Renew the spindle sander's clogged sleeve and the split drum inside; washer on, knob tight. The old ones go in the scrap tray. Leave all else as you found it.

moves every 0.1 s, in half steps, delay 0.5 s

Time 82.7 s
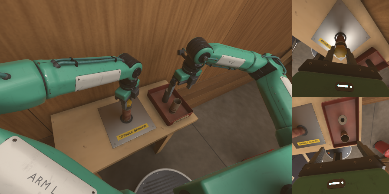C550 R553614355500600500588500548110e643578368 L492628340500600500555500583038e437544271

L502498499502606499500e497510503
L502498499502608499500
L502498499500608500500
L502498499500608500500e503498503
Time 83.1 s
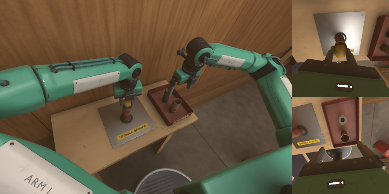C550 R553614355500600500588500548110e643578368 L492628339500600500598501518038e434549272

L502498499502608499500e507490502
L502496499500608500500
L504496499500608500500
L504498499500608500500e501500504
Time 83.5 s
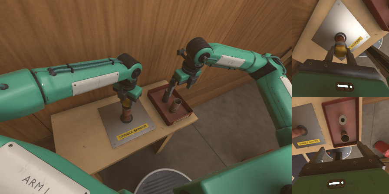C550 R553614355500600500588500548110e643578368 L492628339499600500582500442038e433552272

L504498499500608500500
L503498497500608500500
L503498497500608500500e503496501
L503498497500608500500
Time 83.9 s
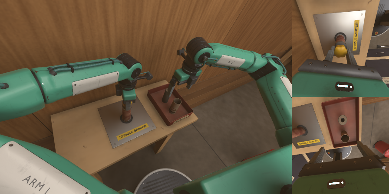C550 R553614355500600500588500548110e643578368 L492628340500600500516500401038e433552272

L503496497500608500500
L503498497500608500500e499502503
L503496497500608500500
L501496496500604500500
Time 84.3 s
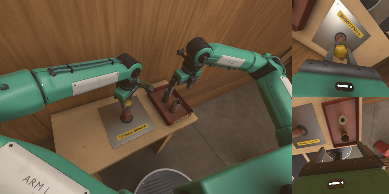C550 R553614355500600500588500548110e643578368 L492628340500600500440500420038e432553272

L501496496500586500500
L501496496500562500513
L501496496500534500500
hold
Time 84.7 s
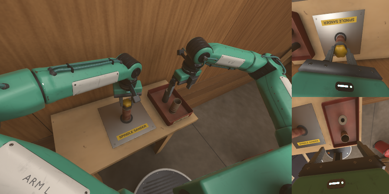C550 R553614355500600500588500548110e643578368 L492628340500600500401500487038e433552272

hold
L503500501500492500500
L502500499500454500500
L502498499500414500500
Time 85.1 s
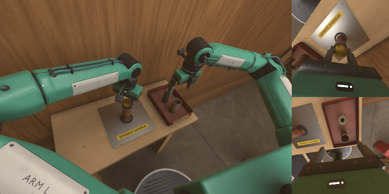C550 R553614355500600500588500548110e643578368 L492628340500600500409500542051e432554272

L501498497500394500500
L501498497500390500500e511482503
L501498497500388500500
L502498499500388500500
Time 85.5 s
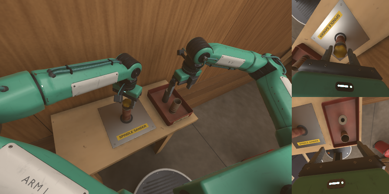C550 R553614355500600500588500548110e643578368 L492628340500600500408500539051e432554272

L504498499500390500500
L504498499500390500500e514478504
L501498497498388501500
L501498497500388500500
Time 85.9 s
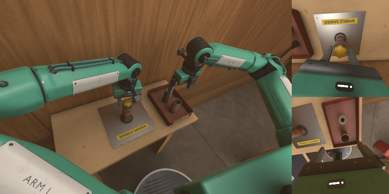C550 R553614355500600500588500548110e643578368 L492628340500600500407500463051e434550272

L502498499500390500500
L502496499500390500500e506496504
L502498499498390501500e502502506
L499500498500390500500e496510506
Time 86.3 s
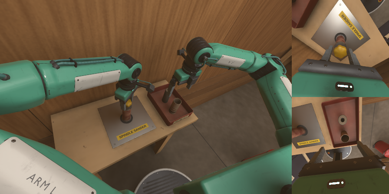C550 R553614355500600500588500548110e643578368 L492628340500600500464500407051e437544271

L501498497500390500500e501500504
L501498497500388500500e501502504
L504496499500388500500e502502506
L502498499500390500500e497506505
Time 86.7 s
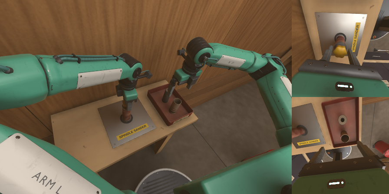C550 R553614355500600500588500548110e643578368 L492628340500600500545500410051e440539271

L501498497500390500500e499502504
L501498497500388500500e503498503
L501498497500388500500e501502504
L502498499500390500500e501502504
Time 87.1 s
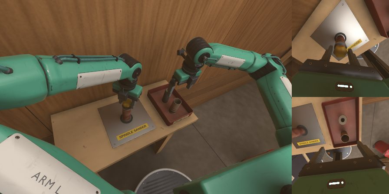C550 R553614355500600500588500548110e643578368 L492628340500600500596500472051e440540271

L502498499500390500500e497506503
L501498497500390500500
L501498497500388500500e499502503
L502498499500388500500e499502503
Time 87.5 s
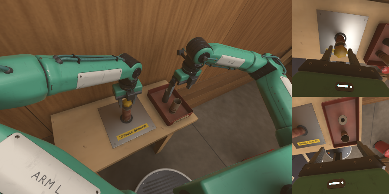C550 R553614355500600500588500548110e643578368 L492628340499600500586500552051e440539271

L501500497500390500500
L502498499500396500460
L504496499502430499460
L502498499502466499460e505496503
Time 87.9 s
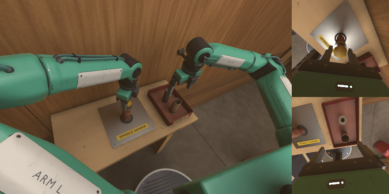C550 R553614355500600500588500548110e643578368 L492628340499600500521500598051e440539271

hold
hold
hold
hold
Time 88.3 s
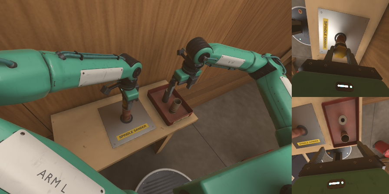C550 R553614355500600500588500548110e643578368 L492628340500600500452500588041e443536271

L502498499501544502500
L502498499501588502500
L502498499502606499500e474536504
L502496499502610499500
L501496497502608499500
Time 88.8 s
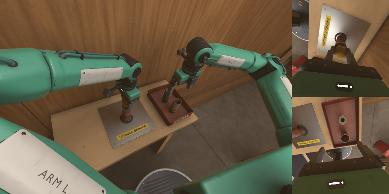C550 R553614355500600500588500548110e643578368 L492628340500600500440500580039e443535271

L501496497502608499500e482534504
L501496497502608499500
L501496497502608499500e484532503
L501496497502608499500
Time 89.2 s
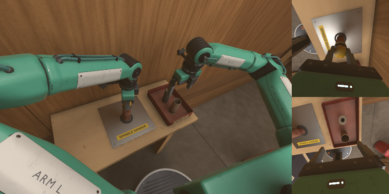C550 R553614355500600500588500548110e643578368 L492628340500600500497500600039e440539271

L501496497502608499500
L501496497502608499500e486528502
L501496497500608500500
L501496497500608500500e497510503
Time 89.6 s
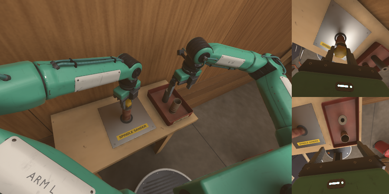C550 R553614355500600500588500548110e643578368 L492629340499600500570501572039e436545272

L501496497500608500500e501500502
L501496497500608500500
L501496497500608500500e501498502
L501496497500608500500e505492503
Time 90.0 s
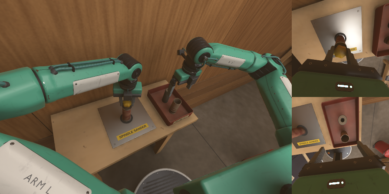C550 R553614355500600500588500548110e643578368 L492629340499600500600501500039e433551272

L501496497500608500500
L501496497500608500500
L501496497500608500500e501500502
L501496497500608500500
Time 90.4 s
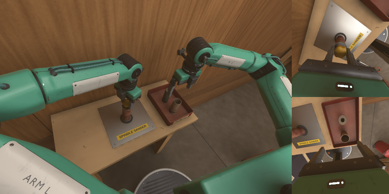C550 R553614355500600500588500548110e643578368 L492629340500600500569500428039e433552272

L501496497500608500500
L501496497500608500500e505494503
L499496498500608500500
L501496497500608500500
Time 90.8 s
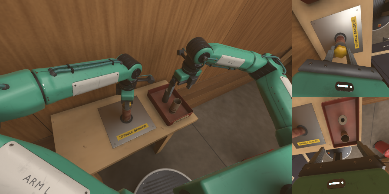C550 R553614355500600500588500548110e643578368 L492629340500600500496500400039e433552272

L501496497500608500500e501498504
L501496497500608500500
L502496499502604499500
L502496499502586499500
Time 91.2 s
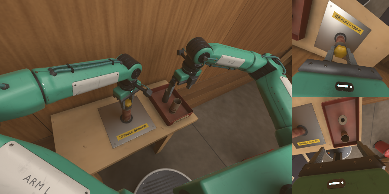C550 R553614355500600500588500548110e643578368 L492629340500600500426500433039e433552272

L502496499502562499512
L502496499502534499500
hold
hold
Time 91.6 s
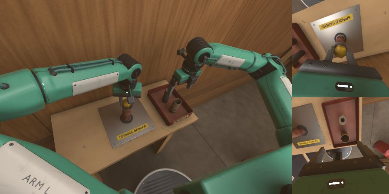C550 R553614355500600500588500548110e643578368 L492629340500600500400500507039e433552272

L501500497500492500500
L501498497500454500500
L501498497500414500500
L502498499500394500500e511482503
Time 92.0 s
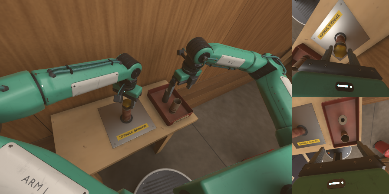C550 R553614355500600500588500548110e643578368 L492628340500600500410500544051e432554272

L504498499500390500500
L502498499500388500500
L501498497500388500500e514478504
L501498497498388501500
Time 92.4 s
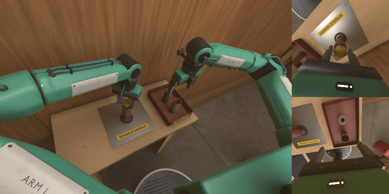C550 R553614355500600500588500548110e643578368 L492629340500600500403500522051e432553272

L501498497500390500500
L502498499500390500500
L504498499500390500500
L502498499500390500500e516478505
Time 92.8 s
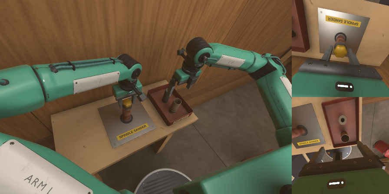C550 R553614355500600500588500548110e643578368 L492629340500600501412500453051e435548272

L501498497500388500500e501498504
L501498497500388500500e501502504
L501498497500390500500e497508505
L502498499500390500500
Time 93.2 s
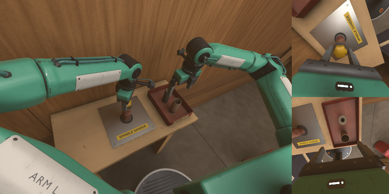C550 R553614355500600500588500548110e643578368 L492629340500600500485500401051e438542271

L501498497499390498500e501502504
L501498497500388500500e499504503
L501498497500388500500e497508503
L502498499500390500500e499504504
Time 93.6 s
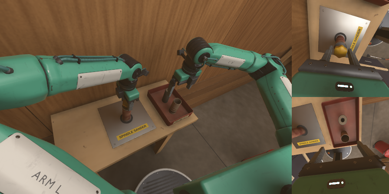C550 R553614355500600500588500548110e643578368 L492629340500600500562500422051e440540271

L502498499500390500500e504498505
L502498499500388500500e499502504
L501498497500388500500e501502504
L501498497500390500500e497506503
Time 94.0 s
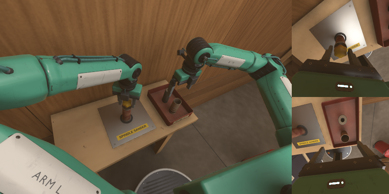C550 R553614355500600500588500548110e643578368 L492629340500600500598500482051e440540271

L502498499500390500500e499502504
L502498499500390500500e497506503
L501498497500390500500
L501498497500388500500e515480501
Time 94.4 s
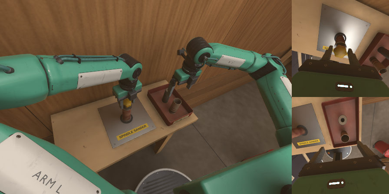C550 R553614355500600500588500548110e643578368 L492629340500600500573500568051e440540271

L504498499500396500460
L504498499500430500460
L502498499500466500460
L501498497500488500490
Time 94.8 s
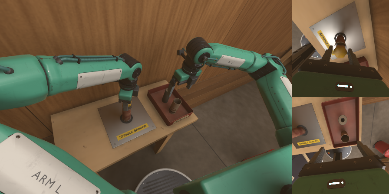C550 R553614355500600500588500548110e643578368 L492629340500600500500500600051e439540272

L501498497500498500490
L501498497500500500490
hold
hold
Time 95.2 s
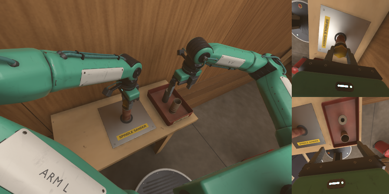C550 R553614355500600500588500548110e643578368 L492629340500600500441500581040e443535271

hold
L501498497500546500500
L501498497502590499500e476534504
L501498497502606499500
L501498497502608499500
L501496497502608499500e478538505
L501496497502608499500
